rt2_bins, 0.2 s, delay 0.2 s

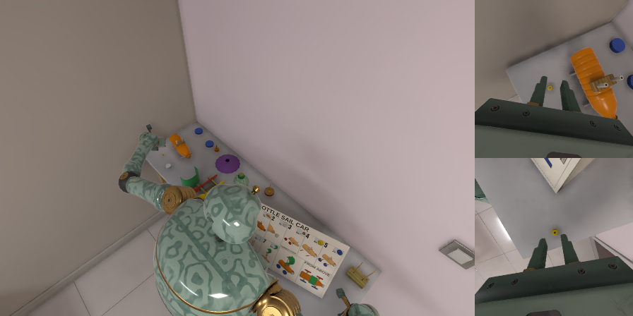R 290 -400 57, 1 15 -99, 99 -15 -1, 28. L 259 829 100, 37 47 -80, 77 -63 -1, 28. Base. Camera -110 -269 1230, 43 48 -76, 74 -67 0

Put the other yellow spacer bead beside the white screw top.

0 129 131 118 128 128 128 189 128 128 128 128 128 128 191 128 128 128
